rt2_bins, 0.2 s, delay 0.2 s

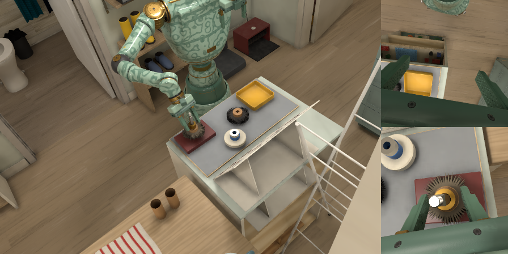R 586 -388 1009, 50 9 -86, 17 -98 0, 53. L 310 49 1187, 0 0 -100, 0 100 0, 110. Base. Camera 1481 -746 2113, -61 24 -76, 52 84 -15

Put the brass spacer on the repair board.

0 128 128 129 128 128 128 210 128 128 128 128 128 128 0 128 128 128
